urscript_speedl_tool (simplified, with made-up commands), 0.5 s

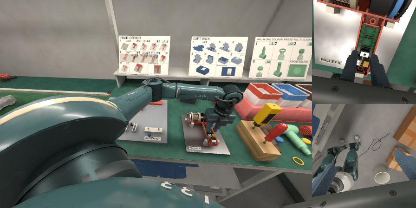R 394 146 -138, 0 100 0, 68 0 -73, 110. L 280 430 330, -1 100 0, 100 1 -7, 24. Base. Head 47 39. Camera 520, 0 63 78, 100 0 0

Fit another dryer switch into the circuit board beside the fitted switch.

right: speedl(in_tool([0.000, 0.000, 0.000, 0.00, 0.00, 0.00]), a=5)
right: rq_move(0)
left: speedl(in_tool([0.034, -0.137, -0.041, 0.00, 0.00, -0.34]), a=5)
left: rq_move(199)
set_base([0.000, 0.000, 0.000])
set_head([0.00, 0.00])
